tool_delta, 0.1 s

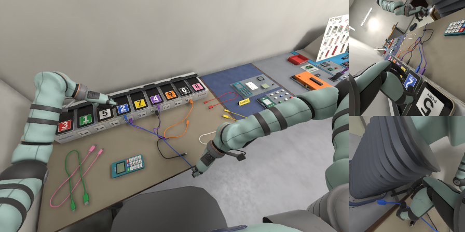R 111 531 120, -9 99 10, -73 0 -69, 14, tips 14 21 90, 14 58 91, 5 36 62. L -284 453 355, 7 99 15, -99 9 -14, 14, tips 14 -21 90, 14 -58 91, 5 -36 62. Base. Head -9 46. Camera 1329, 2 82 58, 100 -2 0

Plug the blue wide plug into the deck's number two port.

R512501521503490511501t500499500i500501500m500500500 L500500500500500500501t500500501i500500500m500500500 B500500500
